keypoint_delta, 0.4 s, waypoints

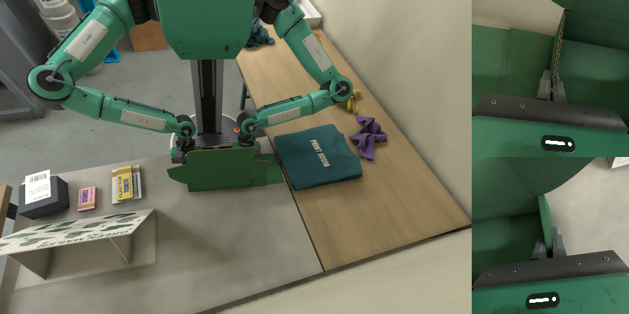R -124 820 399, 4 87 -49, -99 -2 -12, 9. L 105 844 450, 5 88 -47, -99 -1 -12, 2. Base. Camera 863, 7 85 51, 100 -8 0

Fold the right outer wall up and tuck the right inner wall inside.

R499521500497500500506501501 L499512501509499498500498497 B500500500
